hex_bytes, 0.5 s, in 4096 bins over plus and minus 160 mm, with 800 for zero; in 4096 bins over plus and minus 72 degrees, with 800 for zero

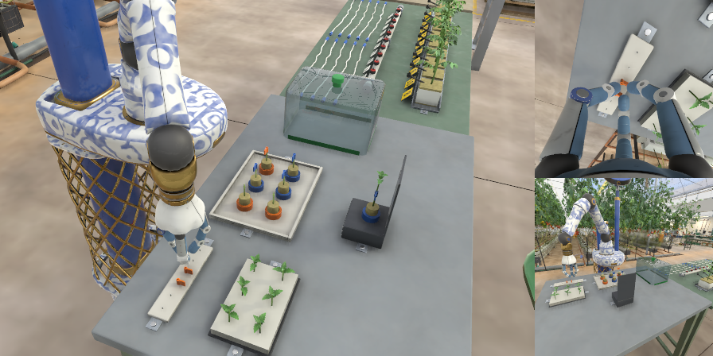R -143 653 545, -1 100 1, 91 1 -41, 12, tips 0 -14 146, 12 7 147, -12 7 146. Base. Camera 719, 2 65 76, 100 -3 0

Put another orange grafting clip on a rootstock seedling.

79B7F78547FF7FE7A4EA1800800800800800800800800800800800800
